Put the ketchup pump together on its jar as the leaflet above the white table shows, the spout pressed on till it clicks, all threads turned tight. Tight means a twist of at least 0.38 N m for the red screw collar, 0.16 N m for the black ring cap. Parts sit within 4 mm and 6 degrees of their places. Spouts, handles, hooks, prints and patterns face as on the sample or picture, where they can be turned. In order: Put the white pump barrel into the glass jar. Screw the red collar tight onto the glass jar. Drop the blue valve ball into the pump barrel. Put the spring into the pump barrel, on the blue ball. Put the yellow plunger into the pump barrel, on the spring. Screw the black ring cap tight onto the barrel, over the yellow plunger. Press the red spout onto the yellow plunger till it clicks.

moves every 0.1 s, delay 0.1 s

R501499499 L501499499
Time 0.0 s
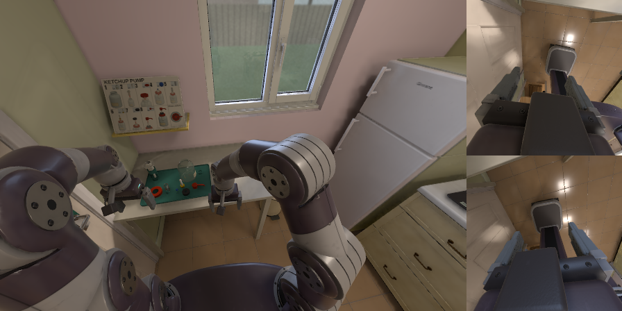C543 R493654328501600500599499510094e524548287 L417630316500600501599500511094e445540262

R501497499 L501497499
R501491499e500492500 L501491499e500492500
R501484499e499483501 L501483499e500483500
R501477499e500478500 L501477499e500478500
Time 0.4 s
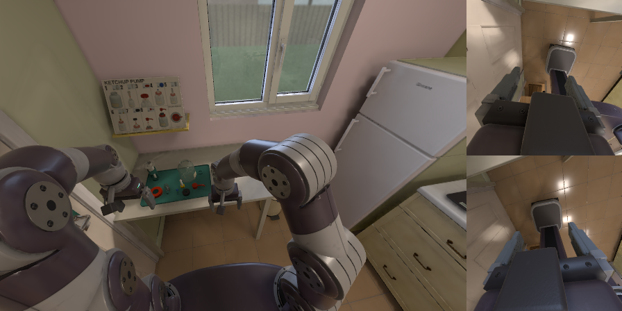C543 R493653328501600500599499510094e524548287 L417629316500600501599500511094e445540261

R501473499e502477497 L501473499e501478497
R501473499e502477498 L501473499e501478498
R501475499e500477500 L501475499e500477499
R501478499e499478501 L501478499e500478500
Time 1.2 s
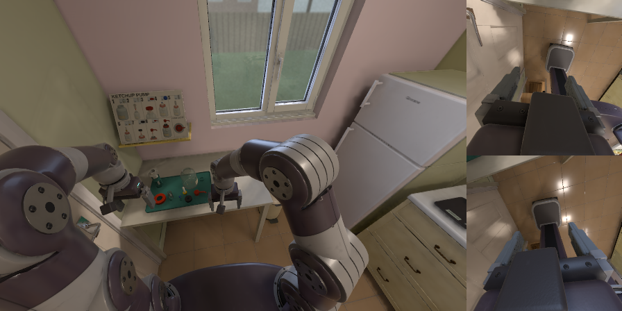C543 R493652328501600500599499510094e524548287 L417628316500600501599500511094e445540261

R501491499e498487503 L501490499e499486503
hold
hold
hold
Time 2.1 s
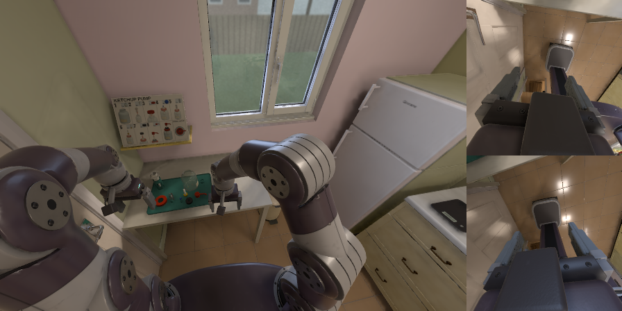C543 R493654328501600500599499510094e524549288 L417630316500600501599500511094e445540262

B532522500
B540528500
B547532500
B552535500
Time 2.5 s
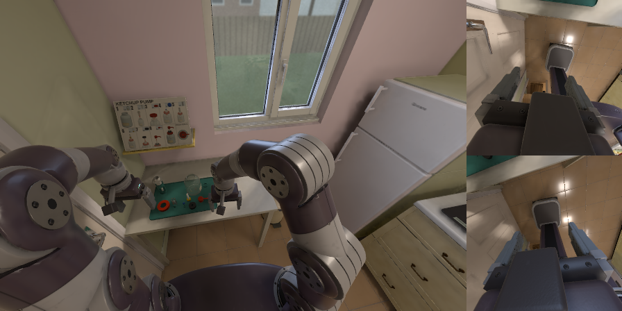C543 R493654328501600500599499510094e521549291 L417630317500600501599500511094e442540265

B554537500
B552536500
B548533500
B544530500
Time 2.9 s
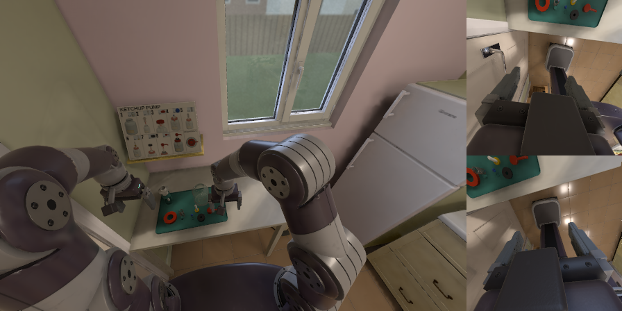C543 R494654328501600499599499510094e523549289 L417630316500600500599500511094e444540263

B537525500
B527519500
L503498497 B517512500
hold
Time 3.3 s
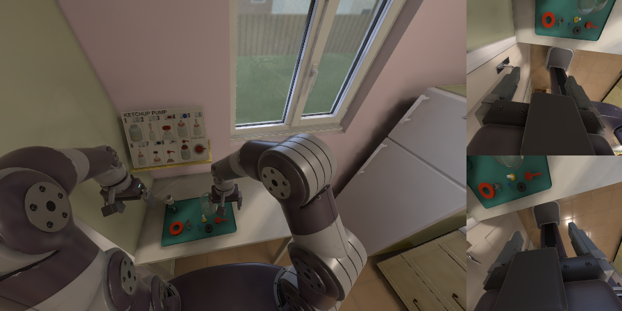C543 R494654327501600499599499510094e525548286 L418630315500600500599500511094e446540260

hold
hold
hold
hold
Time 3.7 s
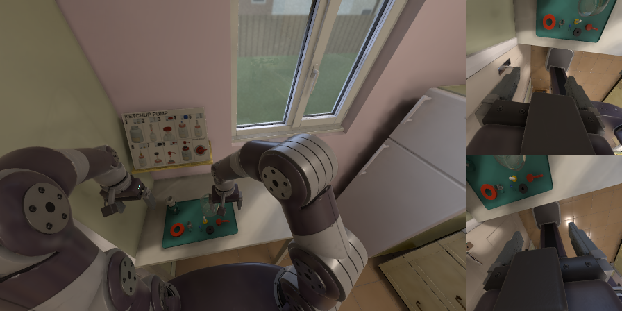C543 R493653328501600500599499510094e523548288 L417629316500600501599500511094e444540262

hold
hold
hold
hold
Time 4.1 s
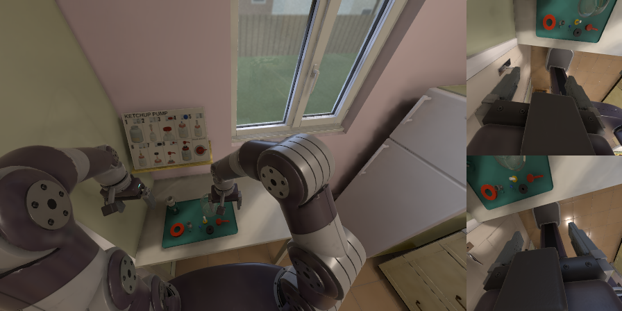C543 R494654328501600499599499510094e524549287 L417630316500600500599500511094e445540261

R509499497500502500500 L501502503500500500470
R517500497500505500500 L499508511
R528500496500509500500 L497520521500497500500
R537500495500511500500 L495530529500494500500
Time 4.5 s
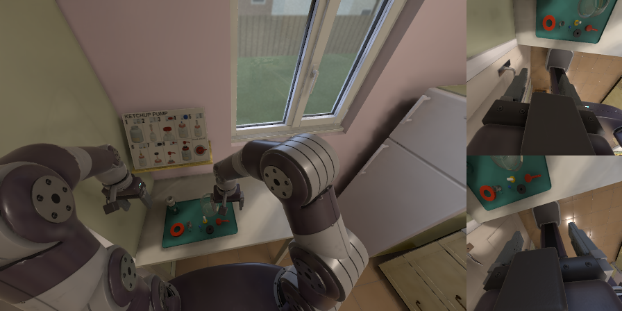C543 R498654327501600500600499505094e527547286 L416633320500600500599500511064e442541268

R542500493500512500500 L495537533500492500500
R542499493501513500500 L495539533501490501500
R538499493500512500500 L495541533501489501500
R532499494500510499500 L495541532501489501500
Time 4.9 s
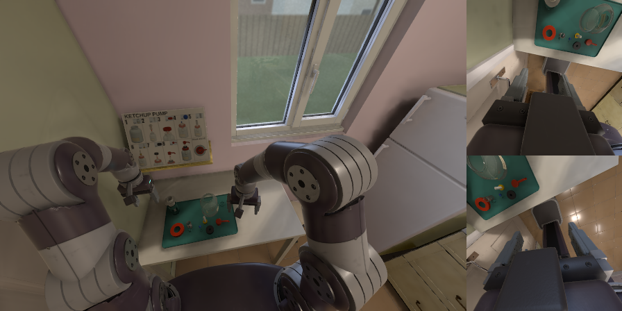C543 R515654325499600500599501487094e535545281 L413649333500600499597500524064e435549287

R524500495500507499500 L494542532501489500500
R514500497500504499500 L494541532501489500500
R507499498 L494541533501489501500
R505499498 L494541533501489501500
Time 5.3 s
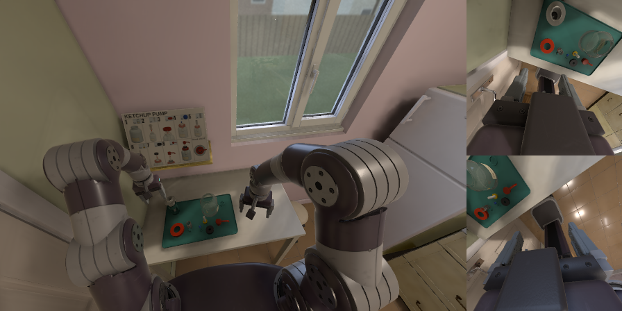C543 R523654323500600500598500478094e538544279 L411667348500600499592500539064e429563304

R503499498500501500500 L495542532501489501500
L495542531502489500500
L495542531502490500500
L495541530501490501500
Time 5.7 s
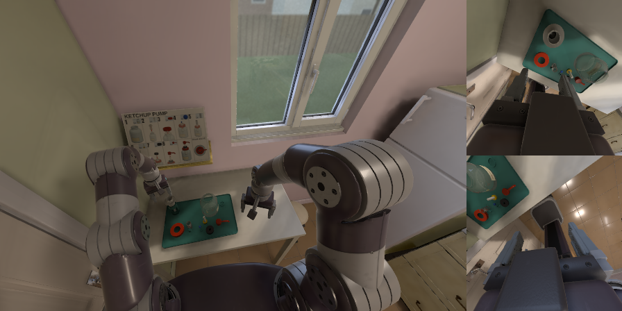C543 R524654323500600500597500477094e538544279 L408685362500600499584500554064e426582317

L496539525501490501500
L497533519501492500500
L498522512501495500500
L499514505501496501500
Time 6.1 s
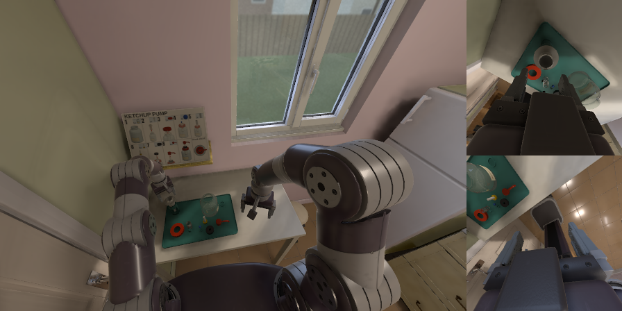C543 R524654323500600500597500477094e539544278 L406700371500600499577500564064e424599323

L500507502
L500503500
L500501499501500500500
hold
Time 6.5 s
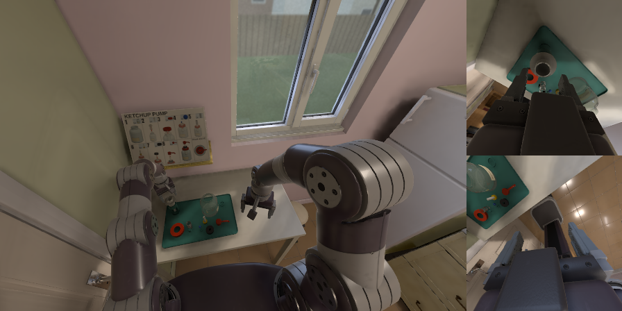C543 R524654323500600500597500477094e538544279 L406704373500600500575501566064e424601324

hold
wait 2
L501498499
R502499498 L502498498
hold
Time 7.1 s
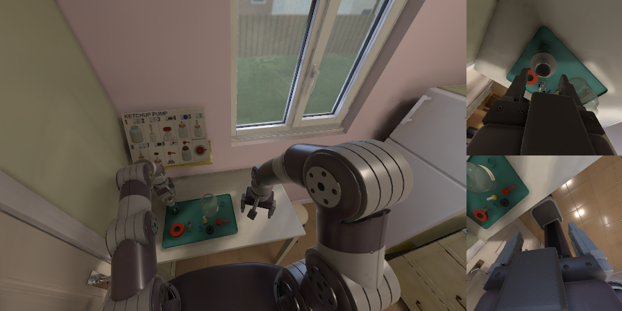C543 R524654323500600500597500477094e539544278 L406704373500600500575500566064e424600323

L501498499
hold
hold
L497503500
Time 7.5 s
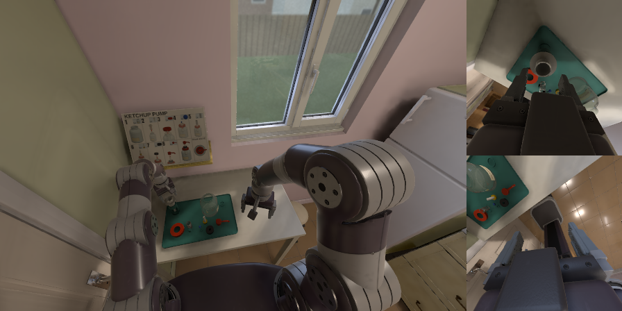C543 R524654323500600500597500477094e539544278 L406703373500600500575500566064e424600323

L494507502
L496513501
R500499499 L499516500
L500513499500500500500
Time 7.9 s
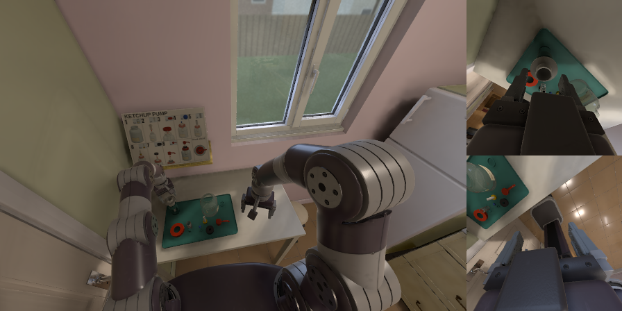C543 R524654323500600500597500477094e539544278 L404708373500600500575500566064e423606324

L500508499
L501504499
L501502499
hold
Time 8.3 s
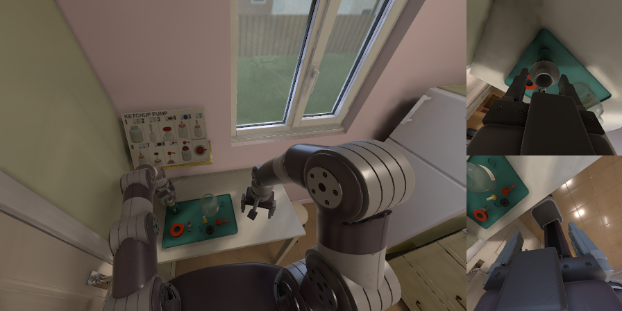C543 R524653323500600500597500477094e539544278 L404712373500600500575500566064e423609324

hold
L501499499500500500460
L501499499500500500460
L501499499500500500460
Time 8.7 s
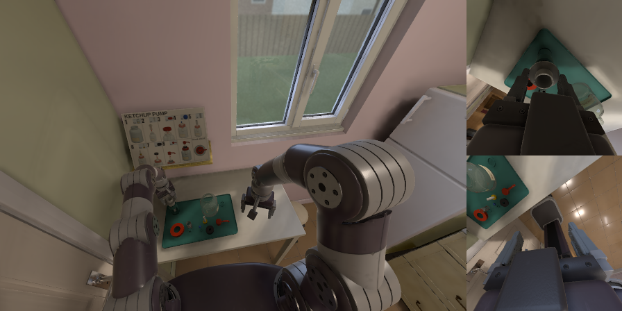C543 R524653323500600500597500477094e539544278 L404712373500600500575500566044e423609325

L501499499500500500490
L501497499500500500490
L501490499500500500490
L500479499
L500464499500497500500
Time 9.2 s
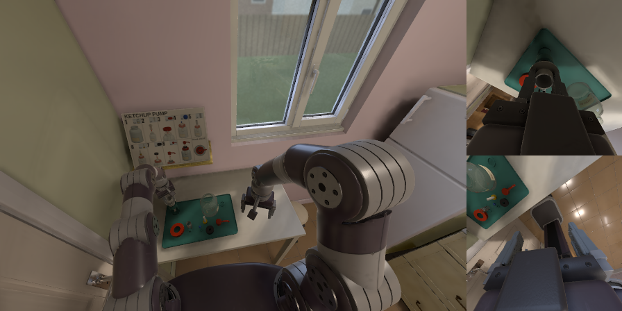C543 R524653323500600500597500477094e539544278 L404709373500600500575500566035e423605324

L501452499500494500500
L505447499500491500500
L511448499500489500500
L525457500499488500500
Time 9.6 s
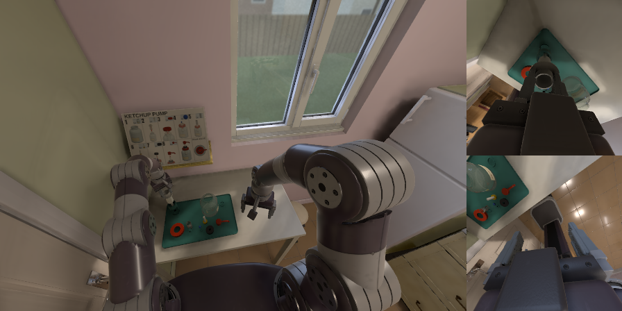C543 R524653323500600500597500477094e539544278 L405690373500600501568500573035e426589320

L539466501499487500500
L548475502499487500500
L553480502500488500500
L555484502500488500500
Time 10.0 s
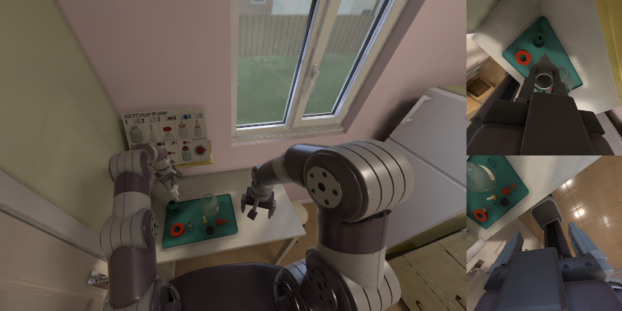C543 R524653323500600500597500477094e539544278 L419678374499600500555500583035e434581319

L554486502500487499500
L554487502500487499500
L554488502500488500500
L549492502500489500500
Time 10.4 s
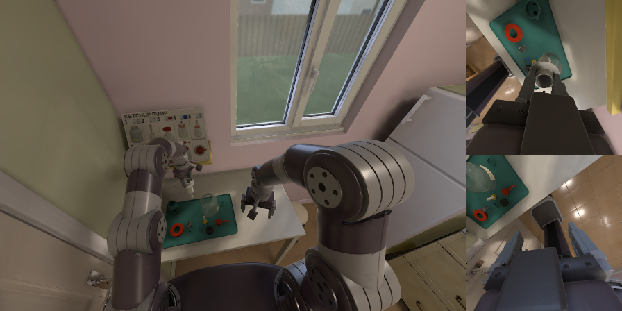C543 R524653323500600500597500477094e538544278 L445671376499600500537500593035e450576318

L541496502500490499500
L529501501500493499500
L517504500500496499500
L507504499
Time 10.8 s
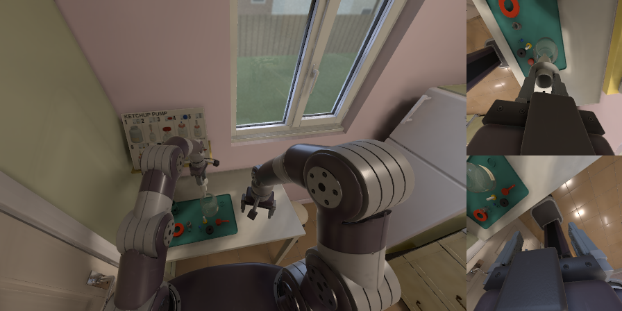C543 R524653323500600500597500477094e538544278 L460670377500600500525500597035e456577318

L502502498500499500500
L500501498
hold
hold
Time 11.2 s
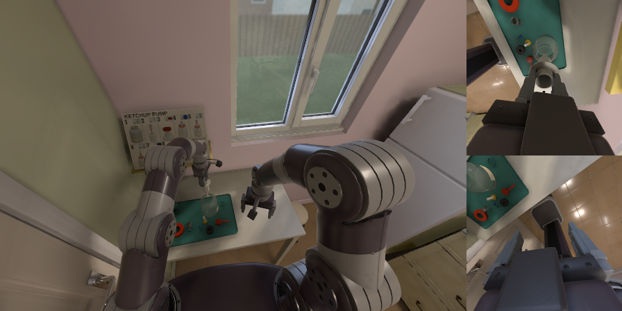C543 R524653323500600500597500477094e538544278 L461672377500600500524500597035e457578318

hold
hold
hold
L499499499
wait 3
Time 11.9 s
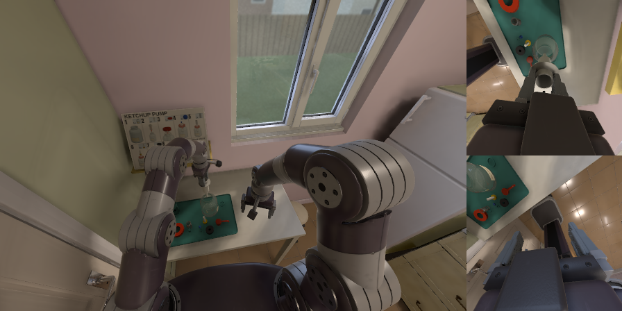C543 R524653323500600500597500477094e538544278 L461672377500600500524500597035e456578319

L500508499
L500518499501500500500
L500530500
L500538500
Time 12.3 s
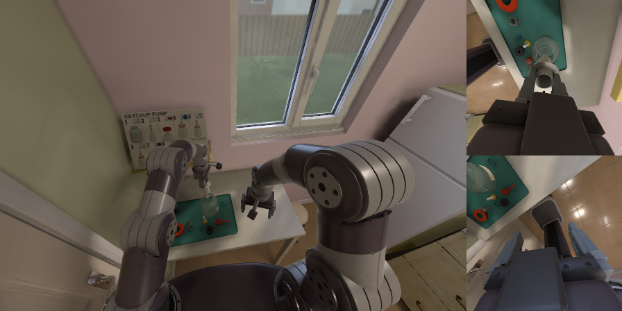C543 R524653323500600500597500477094e538544278 L461679377500600500524500597035e457582321

L500542499
L500543498
L500540498
L500535498
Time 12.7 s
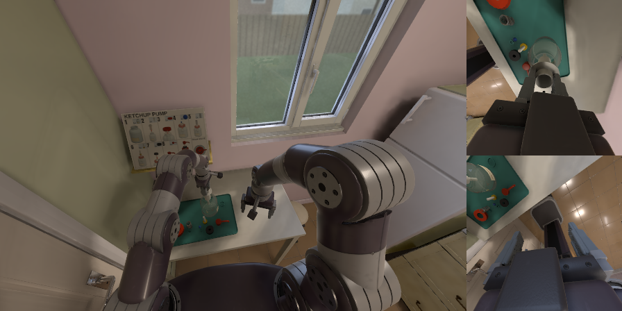C543 R524653323500600500597500477094e538544278 L461698377500600500524500597035e457594325

L500524499
L500515499
L500507499
L500503499
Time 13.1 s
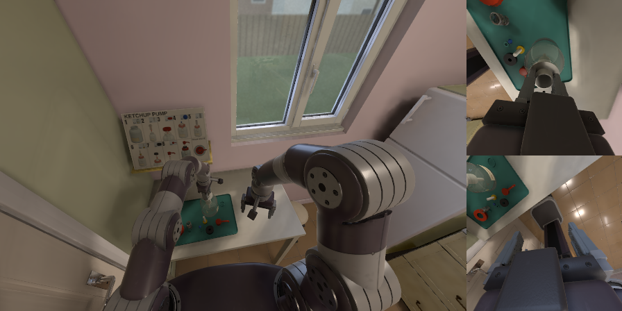C543 R524653323500600500597500477094e538544278 L461706377500600500524500597035e457600327

hold
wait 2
L500500498
L500502498
L501503498
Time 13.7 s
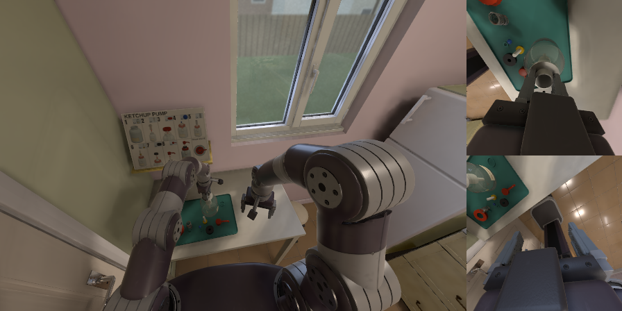C543 R524653323500600500597500477094e538544278 L461706377500600500524500597035e457601327

L501503498
L500503499
L500503499
L500503499500500500516
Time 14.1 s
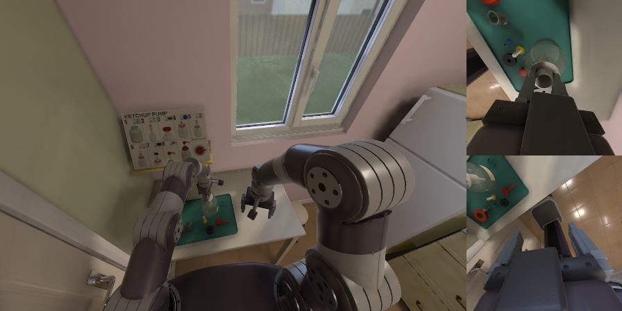C543 R524653323500600500597500477094e538544278 L461708377500600500524500597035e457602327

L500499499
hold
hold
hold
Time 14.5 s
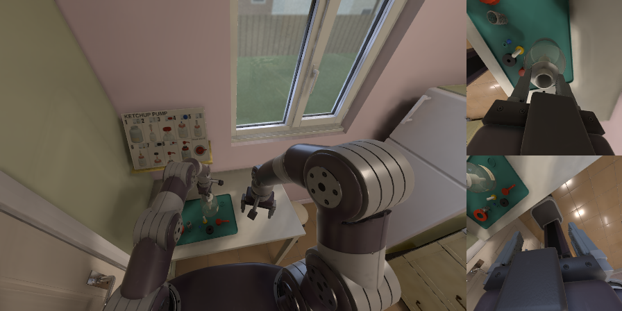C543 R524654323500600500597500477094e538544278 L461708377500600500524500597051e457602327

hold
hold
L499491498
L497484497
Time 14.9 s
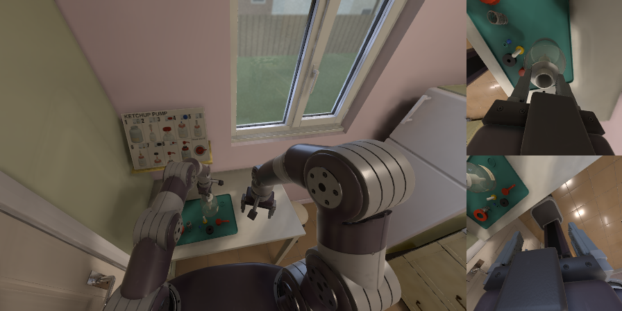C543 R524653323500600500597500477094e538544278 L461707377500600500524500597051e457601327

L489480491500497500500
L480482484500494500540
L471495477500490500540
L464510472500487500526
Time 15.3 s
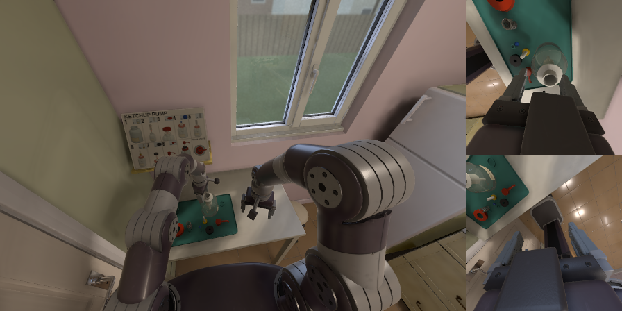C543 R524653323500600500597500477094e538544278 L453701371500600501515499599091e452592325

L463519471500485500500
L463522472499485500500
L464523473499485501500
L465525472500485501500
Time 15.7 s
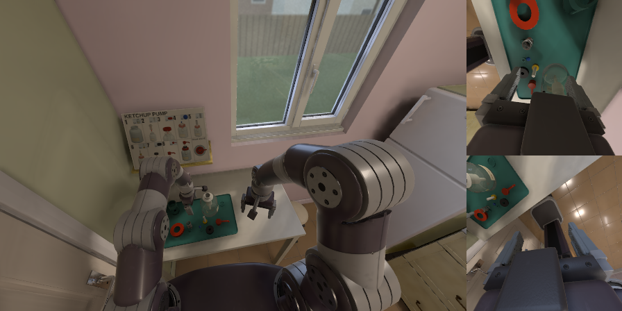C543 R524653323500600500597500477094e538544278 L438711359500600500493500600094e442594324

L467526473500485500500
L467528473500485500500
L469531475500486501500
L472533478500486501500
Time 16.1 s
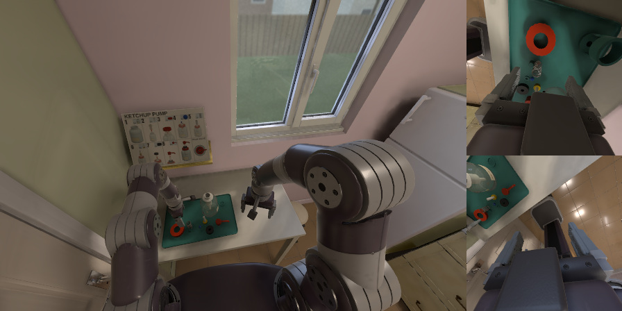C543 R524653323500600500597500477094e538544278 L423723348501600500471500596094e430601323

L480532484500488501500
L487528489500491501500
L494519494501494501500
L498512497501496501500
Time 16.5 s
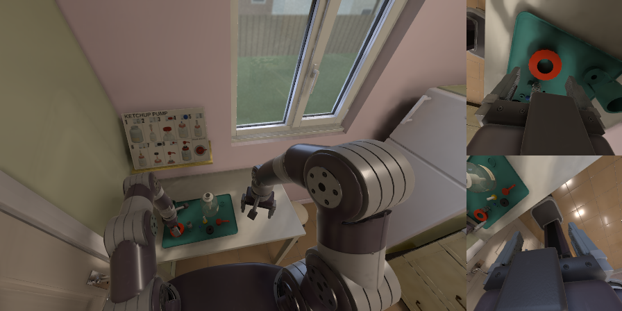C543 R524653323500600500597500477094e539544278 L417736343500600500458500591094e425612323

L500506499
L500503499500499500500
hold
hold
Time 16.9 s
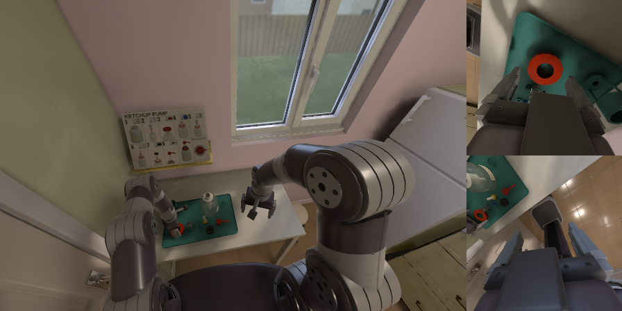C543 R524653323500600500597500477094e538544278 L416738343500600500456500590094e424614323

hold
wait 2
L502499500
hold
hold
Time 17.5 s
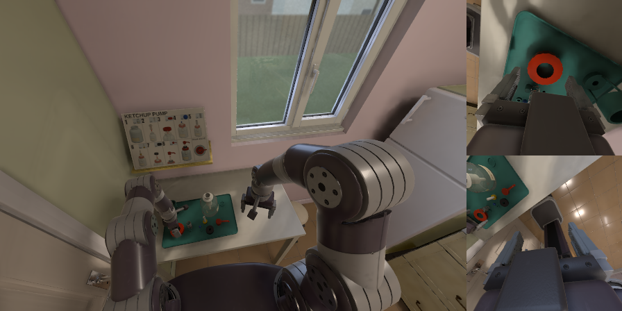C543 R524653323500600500597500477094e538544278 L417738343500600500456500590094e425614323

hold
L499504499
L498509499
L498514499
L499515500
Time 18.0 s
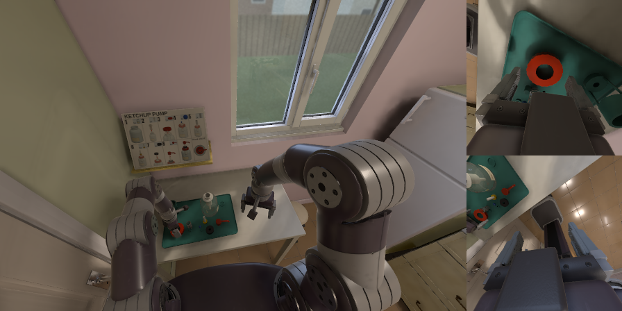C543 R524653323500600500597500477094e538544278 L416741343500600500456500590094e424618323

L500513499
L501507499
L501503500
L501502499
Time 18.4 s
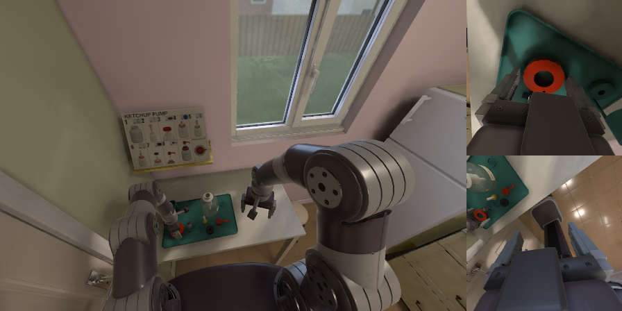C543 R524653323500600500597500477094e539544278 L416746343500600500456500590094e424622323

hold
hold
L500498500500500500460
L500499499500500500460
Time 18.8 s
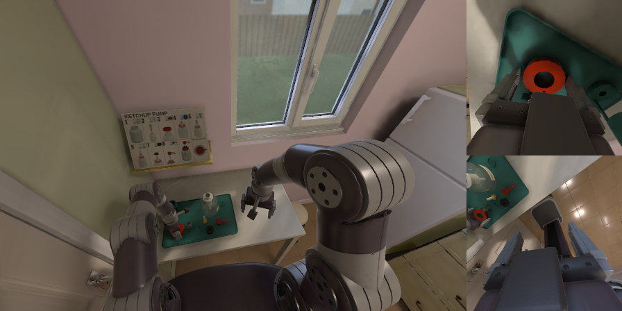C543 R524653323500600500597500477094e539544278 L416746343500600500456500590092e424623323

L500499499500500500460
L501499499500500500490
L501497500500500500490
L501490500500500500490
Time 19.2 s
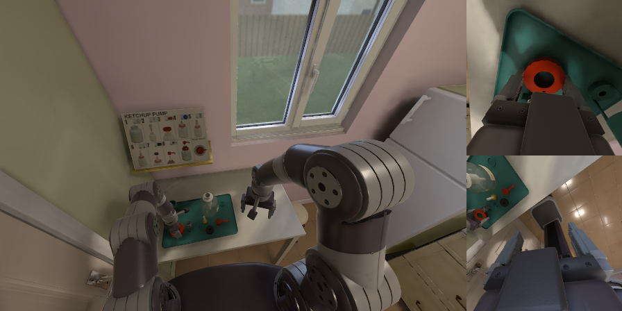C543 R524653323500600500597500477094e538544278 L416746343500600500456500590077e424623323

L501479500
L505465502500497500500
L511453506500493500500
L517449511500489500500
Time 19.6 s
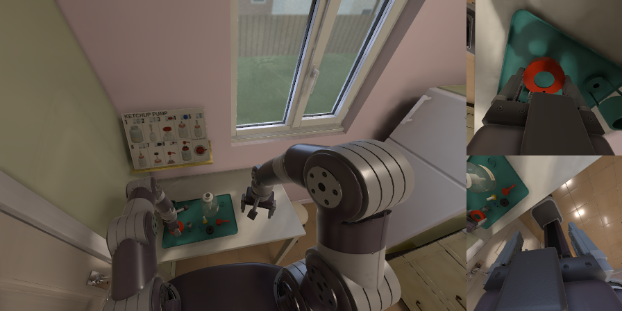C543 R524653323500600500597500477094e539544278 L418735344500600501453499588077e426609323

L523451515499487500500
L528454520499486500500
L532459523499486500500
L535463525500486500500
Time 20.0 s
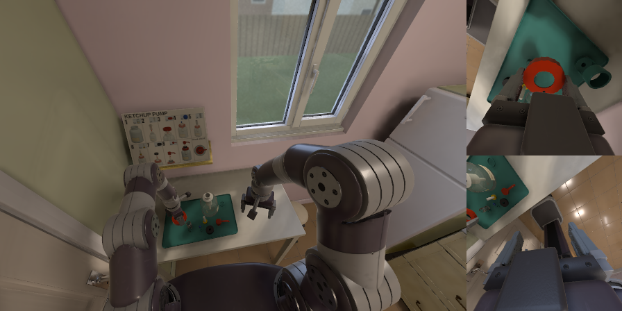C543 R524653323500600500597500477094e538544279 L427715352499600500437499578077e436594322

L538466526500486500500
L539470527500485499500
L541473529500485499500
L542479530500486500500
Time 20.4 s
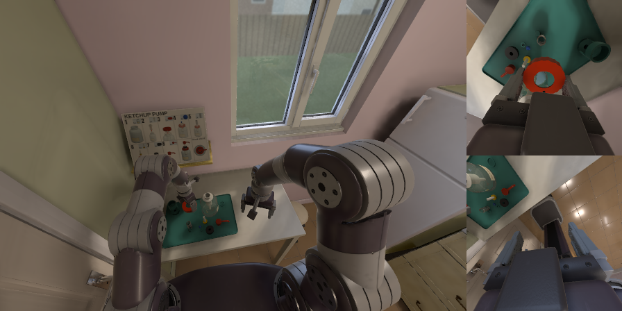C543 R524653323500600500597500477094e538544278 L443701364500600500422500562077e448588322

L542487530500487500500
L534502524501488500500
L525516518501489500500
L514519509501493499500
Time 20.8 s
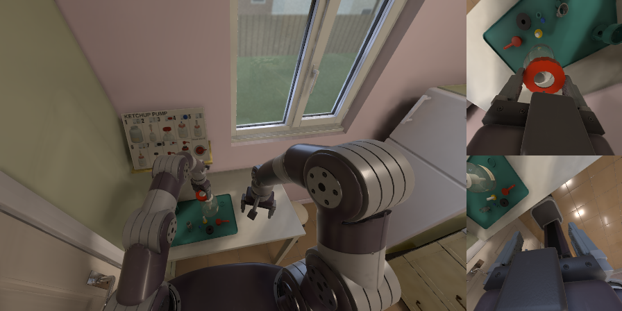C543 R524653323500600500597500477094e538544278 L459699375499600499411499546077e457595326

L505515503501496499500
L500510500501497500500
L499505499
hold
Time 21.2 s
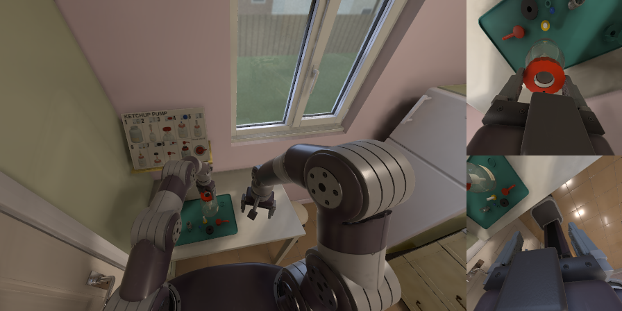C543 R524653323500600500597500477094e538544278 L462705377500600500408500540077e458600327

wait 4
L499499499
hold
hold
hold
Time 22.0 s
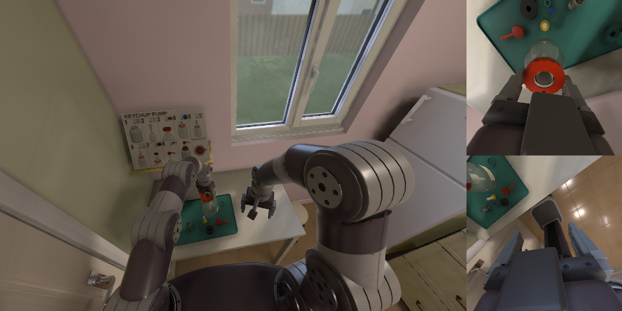C543 R524653323500600500597500477094e538544278 L461705377500600500409499540077e457600327

L500500499
L500502500
L501503500
L500502500
L500502500
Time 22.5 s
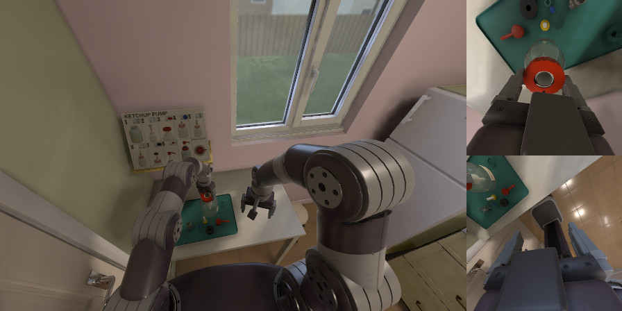C543 R524653323500600500597500477094e538544278 L462706377499600500409499540077e458601327

L500502499
L500502499
L500502499
L500502499
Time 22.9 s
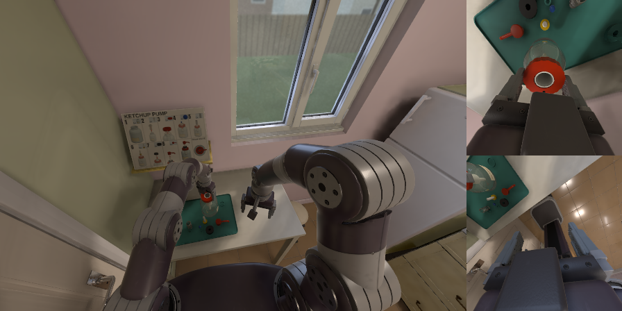C543 R524653323500600500597500477094e538544278 L462708378500600500409499540077e458602327

L500503499
L500503499
L500504499
L500504499
